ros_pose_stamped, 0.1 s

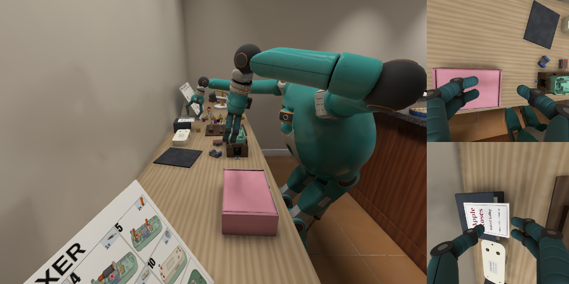R 666 -391 114, 37 1 -93, -93 -5 -37, 43, tips 0 -31 145, 12 30 146, -12 30 147. L 441 333 249, 21 -22 -95, -4 -98 21, 60, tips 0 39 137, 12 -39 139, -12 -38 139. Base. Camera 461 924 479, 5 -91 -40, -100 -4 -3
right_pose: {position: {x: 0.6661, y: -0.3908, z: 0.1144}, orientation: {x: -0.713, y: 0.675, z: -0.133, w: 0.136}}
right_gripper: {position: 0.0434}
right_thumb: {thumb_x: 0.0000, thumb_y: -0.0310, thumb_z: 0.1452}
right_index: {index_x: 0.0115, index_y: 0.0295, index_z: 0.1465}
right_middle: {middle_x: -0.0115, middle_y: 0.0295, middle_z: 0.1465}
left_pose: {position: {x: 0.4412, y: 0.3331, z: 0.2491}, orientation: {x: 0.988, y: -0.008, z: 0.106, w: 0.108}}
left_gripper: {position: 0.0601}
left_thumb: {thumb_x: 0.0000, thumb_y: 0.0391, thumb_z: 0.1374}
left_index: {index_x: 0.0115, index_y: -0.0385, index_z: 0.1391}
left_middle: {middle_x: -0.0115, middle_y: -0.0378, middle_z: 0.1387}
base: {forward: 0.0000, left: 0.0000, turn_left: 0.000}

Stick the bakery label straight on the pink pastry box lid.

right_pose: {position: {x: 0.6692, y: -0.3908, z: 0.0929}, orientation: {x: -0.713, y: 0.675, z: -0.134, w: 0.137}}
right_gripper: {position: 0.0436}
right_thumb: {thumb_x: 0.0000, thumb_y: -0.0308, thumb_z: 0.1452}
right_index: {index_x: 0.0115, index_y: 0.0298, index_z: 0.1467}
right_middle: {middle_x: -0.0115, middle_y: 0.0298, middle_z: 0.1468}
left_pose: {position: {x: 0.4413, y: 0.3330, z: 0.2492}, orientation: {x: 0.988, y: -0.008, z: 0.106, w: 0.108}}
left_gripper: {position: 0.0602}
left_thumb: {thumb_x: 0.0000, thumb_y: 0.0391, thumb_z: 0.1373}
left_index: {index_x: 0.0115, index_y: -0.0384, index_z: 0.1392}
left_middle: {middle_x: -0.0115, middle_y: -0.0375, middle_z: 0.1383}
base: {forward: 0.0000, left: 0.0001, turn_left: 0.000}
